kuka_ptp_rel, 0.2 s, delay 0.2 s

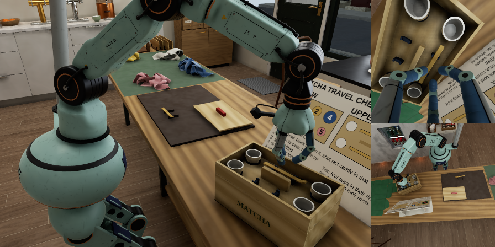R joints 46 39 72 9 64 -66, 413 -428 162, 2 2 -100, 96 29 2, 26, tips 0 -21 147, 18 10 147, -18 11 147. Torso joints 255. Base. Camera -55 -878 583, 34 82 -47, 92 -39 -2

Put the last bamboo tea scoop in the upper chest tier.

PTP_REL {A1 -3.83, A2 -5.99, A3 10.03, A4 -0.74, A5 -4.29, A6 5.05}
GRIP(27.0)
